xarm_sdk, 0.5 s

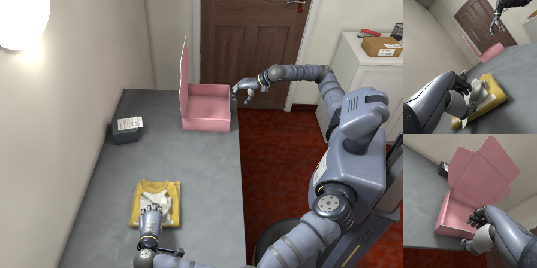R 524 -287 965, 17 0 -99, 98 1 17, 39, tips 15 20 124, 21 74 125, 4 74 125, -13 75 122, -28 76 109. L 621 364 858, 24 -54 -80, -33 73 -59, 25, tips 14 -27 124, 21 -67 125, 4 -67 125, -13 -67 122, -28 -70 109. Base. Camera 255 853 1879, 27 -66 -70, -92 -39 1
right.set_servo_cartesian([524.3, -287.1, 965.2, 170.1, -0.1, 90.5])
right.set_gripper_position(348)
right.move_thumb(14.6, 19.6, 124.3)
right.move_index(21.2, 73.9, 125.1)
right.move_middle(3.7, 74.0, 125.4)
right.move_ring(-12.6, 74.8, 121.5)
right.move_little(-28.0, 76.3, 109.4)
left.set_servo_cartesian([620.9, 364.0, 857.9, -143.5, -0.1, -156.1])
left.set_gripper_position(220)
left.move_thumb(14.5, -27.2, 123.8)
left.move_index(21.0, -66.9, 125.0)
left.move_middle(4.0, -67.3, 125.1)
left.move_ring(-12.5, -67.3, 121.9)
left.move_little(-27.8, -69.8, 109.0)
base.move(0.0, 0.0, 0.0)

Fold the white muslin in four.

right.set_servo_cartesian([524.3, -287.2, 965.1, 170.1, -0.1, 90.5])
right.set_gripper_position(347)
right.move_thumb(14.7, 19.6, 124.4)
right.move_index(21.1, 73.0, 125.1)
right.move_middle(3.7, 73.2, 125.3)
right.move_ring(-12.6, 74.7, 121.5)
right.move_little(-28.0, 76.5, 109.4)
left.set_servo_cartesian([616.1, 372.4, 882.3, -147.5, 0.0, -153.0])
left.set_gripper_position(338)
left.move_thumb(15.5, -21.2, 123.8)
left.move_index(21.0, -73.4, 125.1)
left.move_middle(3.9, -73.8, 125.1)
left.move_ring(-12.6, -74.3, 121.9)
left.move_little(-27.8, -76.2, 109.1)
